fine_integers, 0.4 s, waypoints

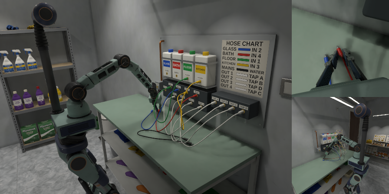R 724 147 24, 40 32 -86, 61 -79 -1, 24. Base. Camera -203 -1215 700, 48 82 -32, 85 -53 -6
72432,14713,2410,-27196,-9180,-7390,2419,0,0,0

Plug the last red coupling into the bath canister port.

72247,14399,3022,-25800,-11690,-6947,2529,13,2,2
